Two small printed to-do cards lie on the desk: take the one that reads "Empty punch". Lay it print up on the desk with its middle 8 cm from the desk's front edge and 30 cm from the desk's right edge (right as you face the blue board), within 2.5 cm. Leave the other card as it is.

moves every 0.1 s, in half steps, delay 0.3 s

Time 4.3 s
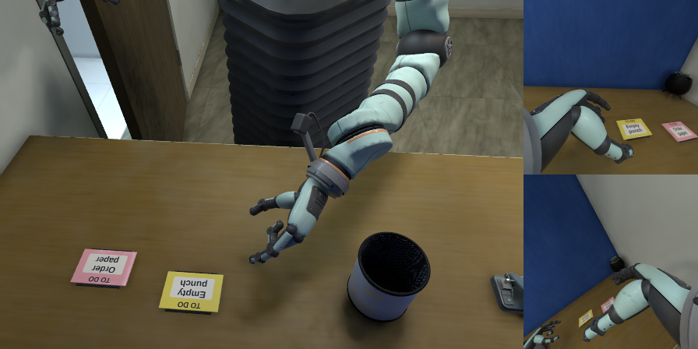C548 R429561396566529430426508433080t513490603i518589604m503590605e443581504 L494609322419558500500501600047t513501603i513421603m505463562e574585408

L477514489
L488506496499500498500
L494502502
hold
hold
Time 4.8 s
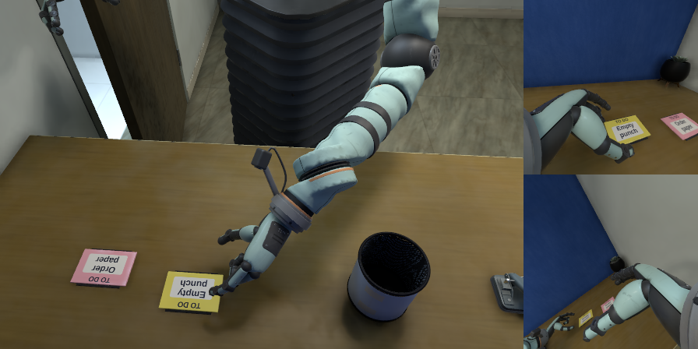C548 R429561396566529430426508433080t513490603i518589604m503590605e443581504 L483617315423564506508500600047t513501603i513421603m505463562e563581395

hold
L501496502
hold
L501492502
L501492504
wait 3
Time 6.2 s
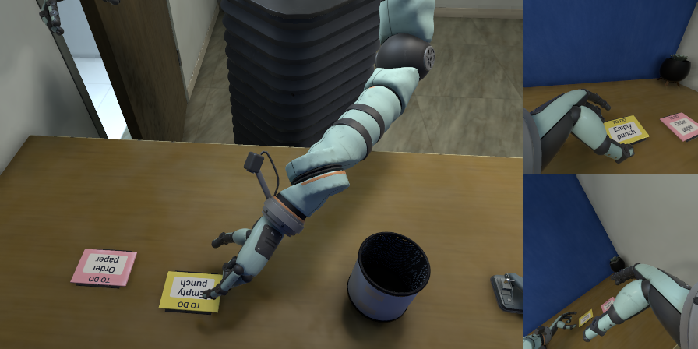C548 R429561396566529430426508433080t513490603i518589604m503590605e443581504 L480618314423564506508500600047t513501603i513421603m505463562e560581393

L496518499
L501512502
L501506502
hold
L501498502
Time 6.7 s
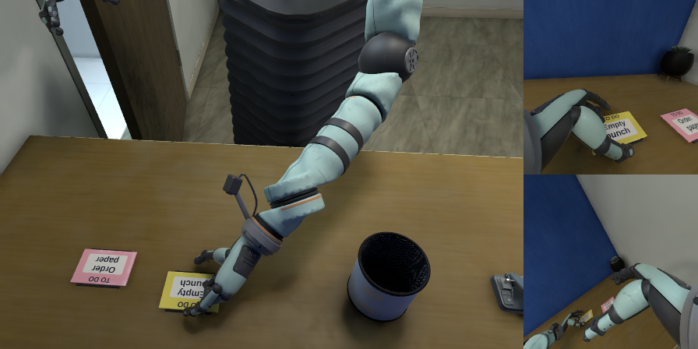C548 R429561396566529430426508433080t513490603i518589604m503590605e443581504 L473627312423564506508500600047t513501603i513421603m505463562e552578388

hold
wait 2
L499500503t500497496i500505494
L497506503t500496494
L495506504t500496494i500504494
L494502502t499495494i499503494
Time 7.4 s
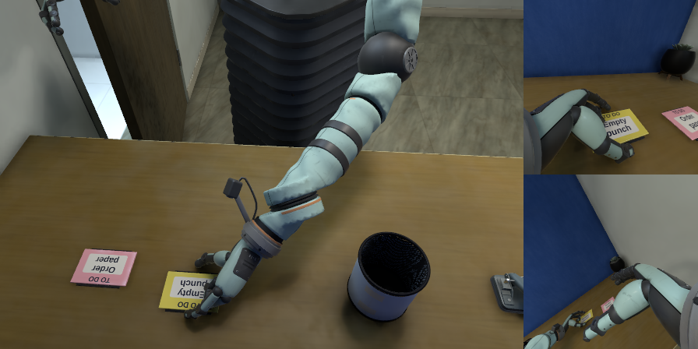C548 R429561396566529430426508433080t513490603i518589604m503590605e443581504 L473628312423564506508500600047t513501603i513421603m505463562e551578388

Lt499495494i499499500
L499498503t499495494
Lt500498501i501505500
Lt500494503i501513497m500500498
Lt501489503i502519496m500500497
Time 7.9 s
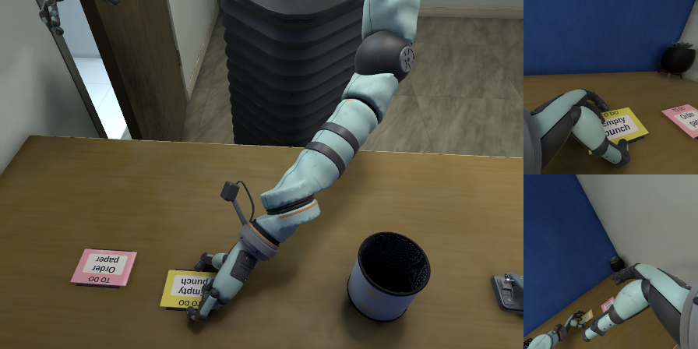C548 R429561396566529430426508433080t513490603i518589604m503590605e443581504 L472630312423564506508500600038t513495595i513426595m505463562e550577387

L501496502t500485500
L501490504t500483499i501515497m500500497
L499482504t499483498m500500497
L499474504t500483498
L498468507m500500497
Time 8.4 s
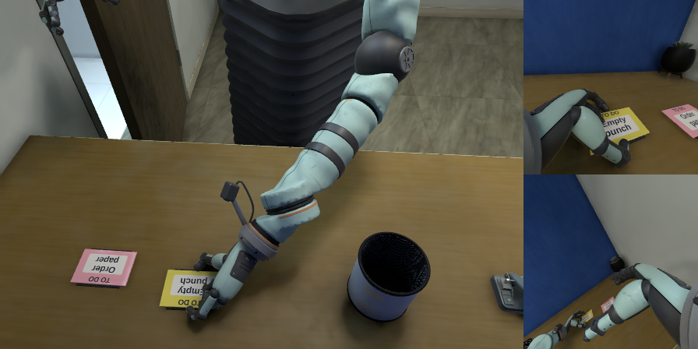C548 R429561396566529430426508433080t513490603i518589604m503590605e443581504 L472630312423564506508500600038t514496596i513428596m505463560e550577387

L496464512
L494466515
L497478510m500500498
hold
hold
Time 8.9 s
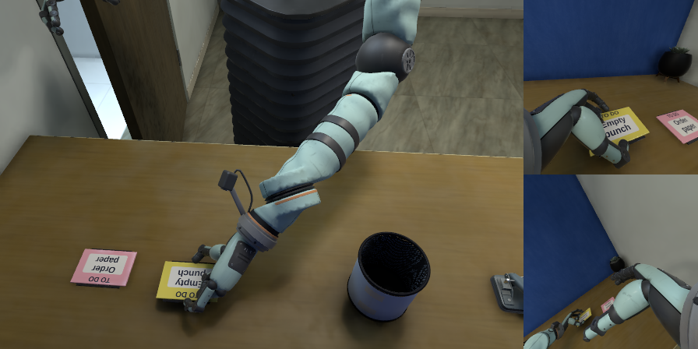C548 R429561396566529430426508433080t513490603i518589604m503590605e443581504 L471624313424564506507500600038t513496596i513428596m505463556e551579390

L501496502m500499498
L500494506
L493490522500504500500
L482486540499510498500
L470482565499516498500
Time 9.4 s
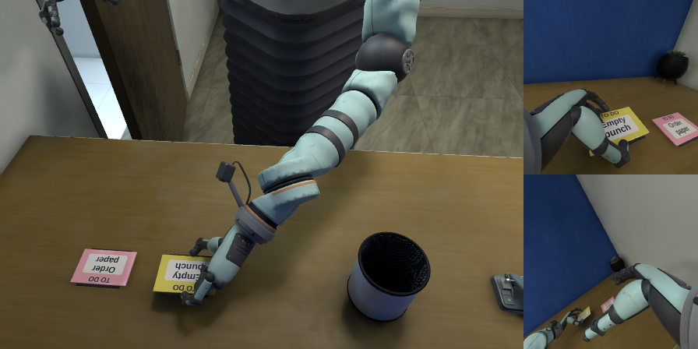C548 R429561396566529430426508433080t513490603i518589604m503590605e443581504 L471622314423564506507500600038t513496596i513428596m505463553e551580391

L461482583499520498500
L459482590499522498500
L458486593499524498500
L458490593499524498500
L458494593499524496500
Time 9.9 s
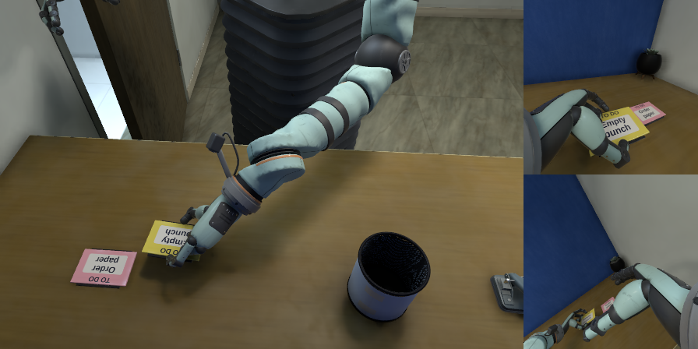C548 R429561396566529430426508433080t513490603i518589604m503590605e443581504 L464619329426566515520500598038t513496596i513428596m505462552e553583397

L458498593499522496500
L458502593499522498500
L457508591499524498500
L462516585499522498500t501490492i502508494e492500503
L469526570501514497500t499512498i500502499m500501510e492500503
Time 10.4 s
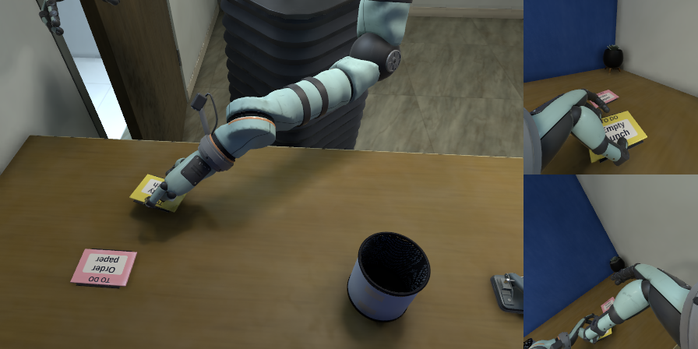C548 R429561396566529430426508433080t513490603i518589604m503590605e443581504 L452618355433568529540501592025t513487596i513437594m505462552e552587406

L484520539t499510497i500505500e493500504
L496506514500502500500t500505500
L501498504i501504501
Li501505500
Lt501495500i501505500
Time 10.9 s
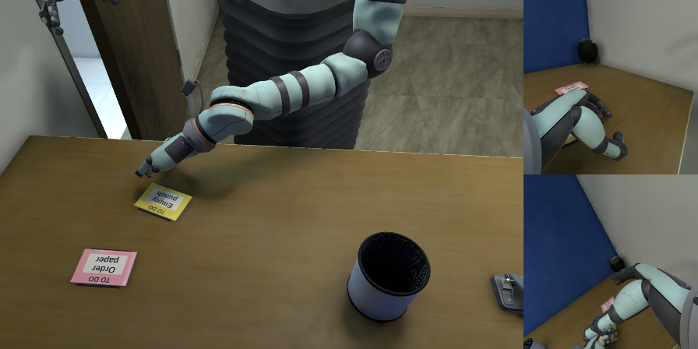C548 R429561396566529430426508433080t513490603i518589604m503590605e443581504 L444623372438569537551500586019t513487591i515446591m505464561e550588409

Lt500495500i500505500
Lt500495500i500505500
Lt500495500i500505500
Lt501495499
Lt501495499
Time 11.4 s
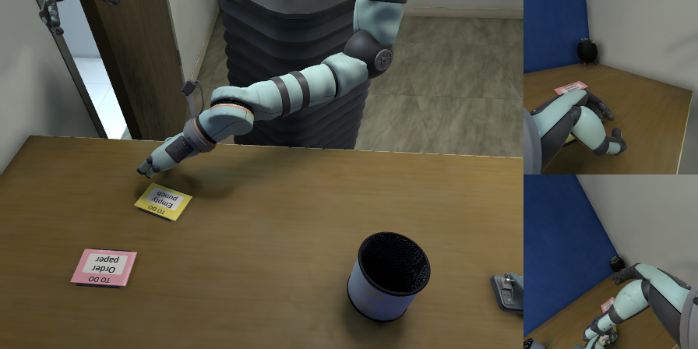C548 R429561396566529430426508433080t513490603i518589604m503590605e443581504 L445623372438569537552500586009t514479591i516453592m505463562e550588409

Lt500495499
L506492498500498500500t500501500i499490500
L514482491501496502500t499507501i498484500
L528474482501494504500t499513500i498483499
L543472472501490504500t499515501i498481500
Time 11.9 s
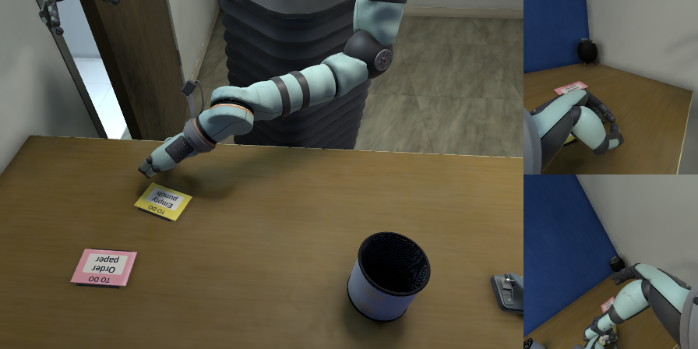C548 R429561396566529430426508433080t513490603i518589604m503590605e443581504 L445623372438569537551500586000t515473590i516457592m505463562e550588409

L553474463502488506500t499516506i499481507
L556480460502488506500t499516511i499481512
L552488461504488505500t499512510
L546494467503490503500
L534496476501494502500i500500501
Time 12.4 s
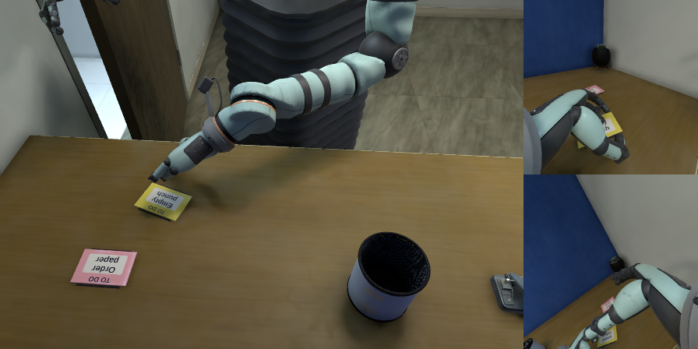C548 R429561396566529430426508433080t513490603i518589604m503590605e443581504 L455617364433566533544500590032t513491594i513428596m505463562e557588409

L523498486501496502500t500502501
L514498493
Lt500501500
L502498499500498500500
hold
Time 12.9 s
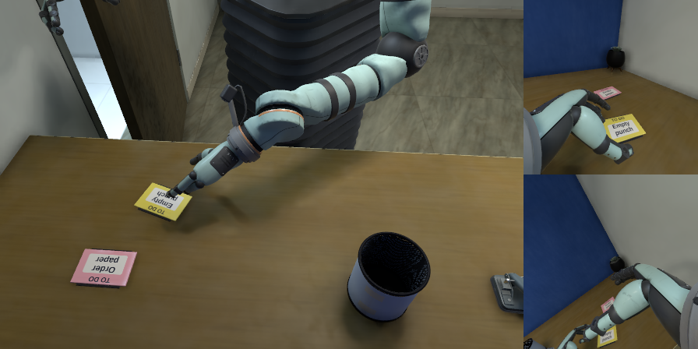C548 R429561396566529430426508433080t513490603i518589604m503590605e443581504 L464616357429564529538500593047t513501603i513420604m505463562e565587408

hold
L487502500
L473510496498502501500
L459524493
L455534492500502500500
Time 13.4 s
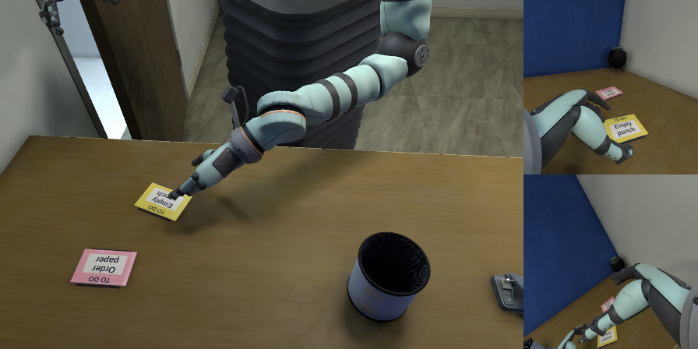C548 R429561396566529430426508433080t513490603i518589604m503590605e443581504 L464617356429564529537499593047t512501603i513420604m505463562e565587408

L466534495
L484530497
L496522501
L501512502
L501506502
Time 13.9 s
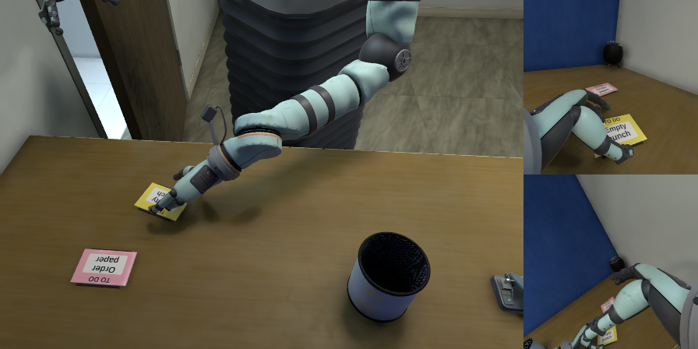C548 R429561396566529430426508433080t513490603i518589604m503590605e443581504 L455625354429564530539500592047t512501603i513420604m505463562e556586404

hold
hold
L501498502
hold
hold
L499500503t500498498i500503497
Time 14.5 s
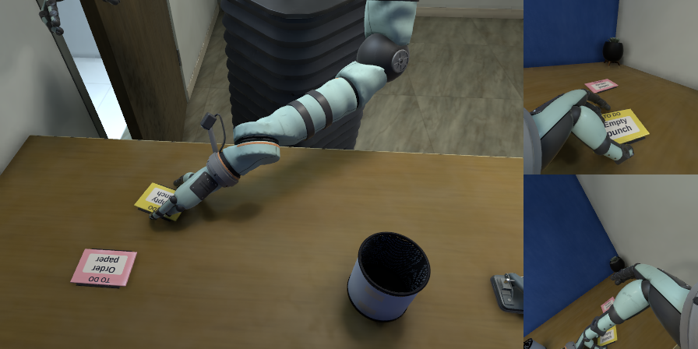C548 R429561396566529430426508433080t513490603i518589604m503590605e443581504 L454628354429564529538500592047t512501603i513420604m505463562e555586403

L497504503t500495494i500505494
L495504504
L495504504t500495494i500504494
Lt500495494i500504494
Lt500495494i500505494
Lt499497500i500503501
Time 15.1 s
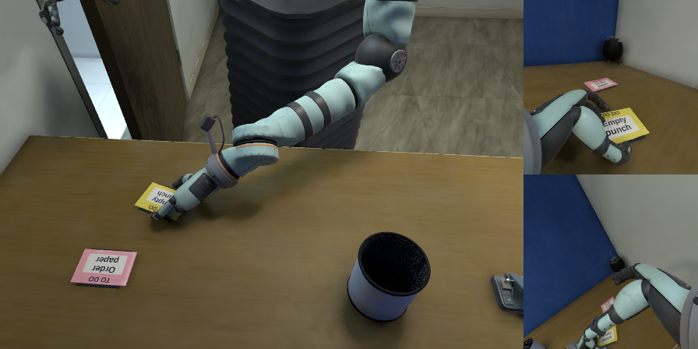C548 R429561396566529430426508433080t513490603i518589604m503590605e443581504 L454629355429564530538500592040t513497598i513425599m505463562e554586403

Lt499493502i501510502m500500498
Lt500488502i502516501m500500497
L501496502t501485500i502517498
L501490502t500484498m500500497
L501482502
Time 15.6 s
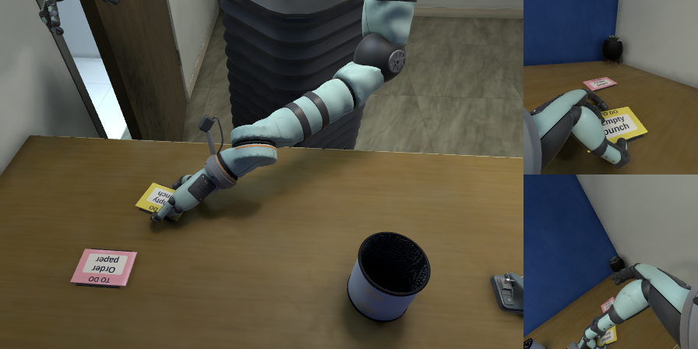C548 R429561396566529430426508433080t513490603i518589604m503590605e443581504 L453630355429564529538500592037t513494594i513426595m505463562e553586403

L501476502m500500497
L498470505
L497466510
L496468514m500500498
L496478512
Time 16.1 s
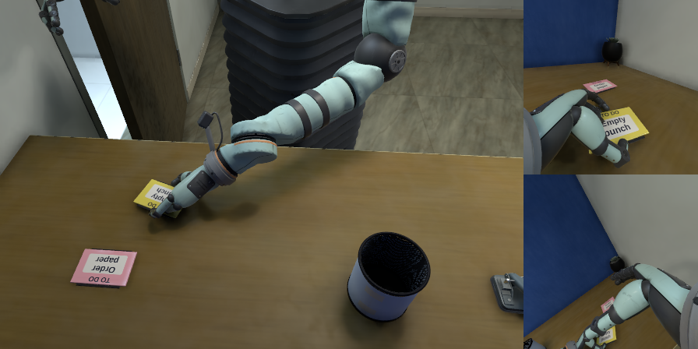C548 R429561396566529430426508433080t513490603i518589604m503590605e443581504 L453627355429564530538500592037t513495596i513427596m505463558e554586404

hold
Lt501484498m500500498
hold
L499496504
L492492520
